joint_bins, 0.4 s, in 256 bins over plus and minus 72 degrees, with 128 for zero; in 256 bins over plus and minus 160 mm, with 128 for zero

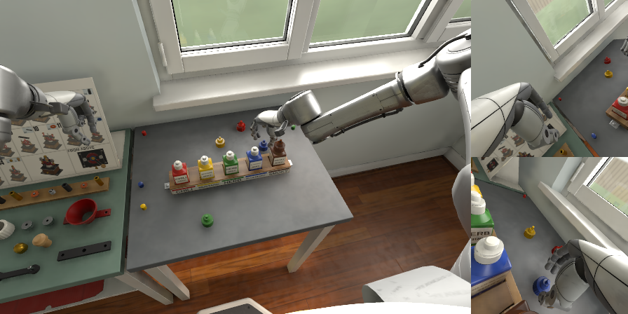R joints 77 61 -118 98 17 -16 86, 664 -245 41, 0 0 -100, 87 50 0, 43, tips 14 21 134, 25 80 135, 7 80 135, -11 44 71. L joints 107 76 -125 130 42 -40 89, 599 241 250, 0 0 -100, -98 21 0, 13, tips 15 -30 134, 16 -71 135, 7 -47 80, -11 -44 71. Torso joints 713. Base. Head -13 51. Camera 130 -17 656, 61 -14 -78, -23 -97 0

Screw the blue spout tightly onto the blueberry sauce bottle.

123 126 131 124 126 128 128 102 128 132 128 128 128 128 127 127 128 128 128 128 128 128 128 128 128 128 128 31 128 128 128 128 128 128 128 128 128 128 128 128 128 128 128 128 128 128
